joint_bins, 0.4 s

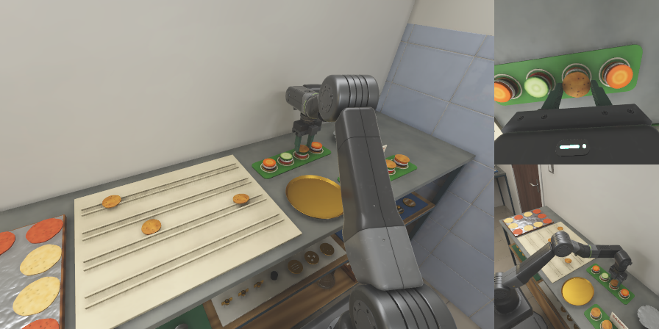R joints 23 62 41 0 78 -23, 677 -333 51, 0 0 -100, 0 -100 0, 54. Torso joints 411. Base. Camera 44 319 601, 69 -41 -60, -49 -87 3

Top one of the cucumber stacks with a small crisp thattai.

128 129 128 128 127 128 156 128 128 128 128
